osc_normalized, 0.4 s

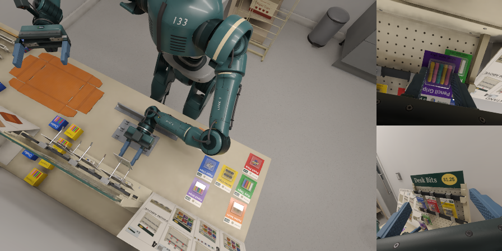R 483 -149 411, 65 76 1, 76 -65 1, 110. L 513 143 118, 97 21 -14, -21 98 0, 46. Base. Camera 542 391 878, -36 -19 -91, -63 77 9

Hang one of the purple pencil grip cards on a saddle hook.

[0.000, 0.000, 0.000, 0.000, 0.000, 0.000, -1.00, 0.101, -0.308, 0.004, -0.026, 0.008, 0.025, 0.35, 0.000, 0.000, 0.000]
